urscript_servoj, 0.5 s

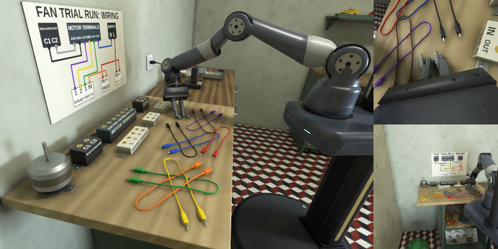R joints 31 82 36 26 92 37, 570 -190 16, -17 62 -77, 96 27 0, 19. Torso joints 542. Base. Camera 649 649 388, -12 -89 -44, -99 10 6
servoj([0.5396, 1.4380, 0.6332, 0.4580, 1.6068, 0.6457])
rq_move(211)
set_torso([0.542])
set_base([0.000, 0.000, 0.0000])

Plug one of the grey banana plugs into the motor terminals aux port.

servoj([0.5392, 1.4425, 0.6253, 0.4580, 1.6105, 0.6482])
rq_move(255)
set_base([0.000, 0.000, -0.0001])
